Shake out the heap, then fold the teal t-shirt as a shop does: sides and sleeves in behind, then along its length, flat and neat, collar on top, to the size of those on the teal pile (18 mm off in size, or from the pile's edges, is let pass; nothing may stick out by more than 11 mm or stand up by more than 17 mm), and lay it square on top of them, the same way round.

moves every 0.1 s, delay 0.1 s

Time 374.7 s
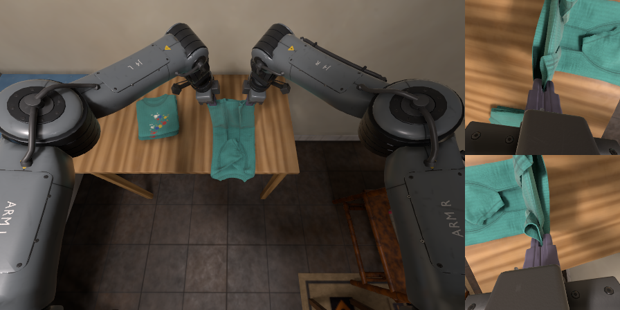C566 R516637368486596524500475597004e564556289 L481637367514596524501524403004e433556289 E500566

Re500508499 L500500500e500508499
Re500508498 Le501507498
Re499509498 Le501508498
Re498510498 Le501510498
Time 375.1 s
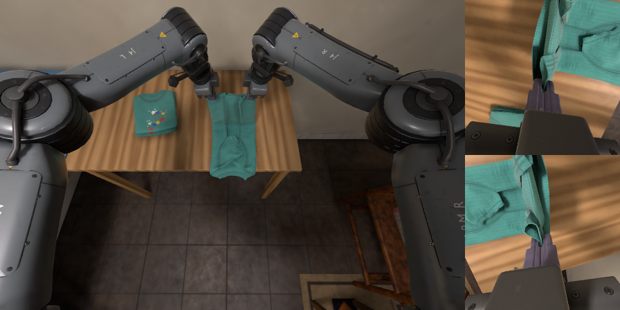C566 R516629368486596524500476597004e564551289 L481629367514596524501524403004e433551288 E500566

Re498509498 L500500500e502510498
Re498508498 Le502508498
Re498507499 Le502506499
Re499505499 Le501505499
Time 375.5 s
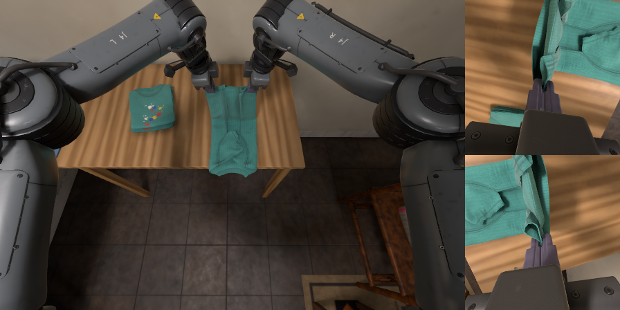C566 R516620368486596524500476597004e563547288 L481621367514596524501524403004e434546287 E500566

R500501501
L500501500
hold
hold
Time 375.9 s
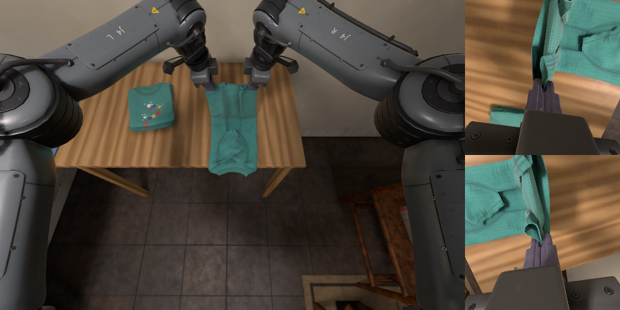C566 R516619368486596524500476597004e563546288 L481619367514596524501524403004e434546287 E500566

hold
R501504492505500500500 L500504492505500500500
R501507483510500500500 L500507484510500500500
R500508479511500500500 L501508479511500500500
